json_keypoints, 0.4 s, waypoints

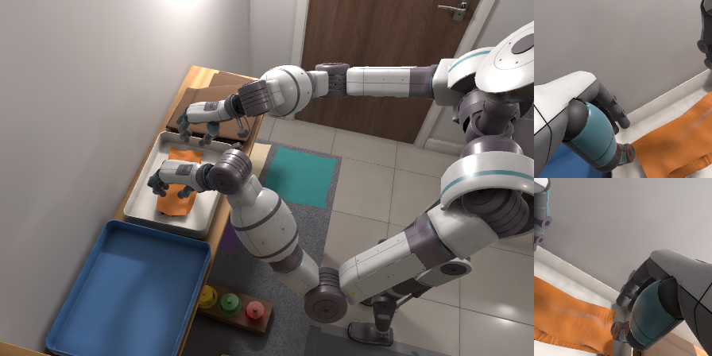R 791 75 461, 28 5 -96, 96 2 29, 26, tips 21 35 153, 30 81 155, 5 82 154. L 790 266 463, 28 -3 -96, -96 -2 -28, 26, tips 21 -34 153, 30 -81 155, 6 -81 154. Base. Camera 420 898 1522, 10 -57 -82, -97 -23 4
{"right": {"points": [757.3, 69.5, 575.9, 769.3, 74.5, 454.4, 813.6, 75.5, 467.6], "thumb": [21.2, 34.9, 152.8], "index": [29.7, 81.5, 154.5], "middle": [5.5, 81.5, 154.4]}, "left": {"points": [756.5, 269.1, 578.0, 767.9, 265.2, 456.3, 812.4, 266.3, 469.3], "thumb": [21.2, -34.4, 153.1], "index": [29.8, -81.1, 154.9], "middle": [6.1, -81.2, 154.5]}, "base": [0.0, 0.0, 0.000]}

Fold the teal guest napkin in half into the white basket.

{"right": {"points": [835.2, 68.7, 490.4, 812.5, 71.2, 370.3, 859.1, 72.8, 370.6], "thumb": [21.1, 34.9, 152.8], "index": [29.7, 81.3, 154.5], "middle": [5.8, 82.4, 154.4]}, "left": {"points": [819.9, 266.5, 491.4, 797.0, 263.3, 371.4, 843.7, 264.7, 371.5], "thumb": [21.4, -34.7, 153.3], "index": [29.8, -81.0, 154.8], "middle": [6.0, -81.1, 154.5]}, "base": [0.0, -0.1, 0.000]}
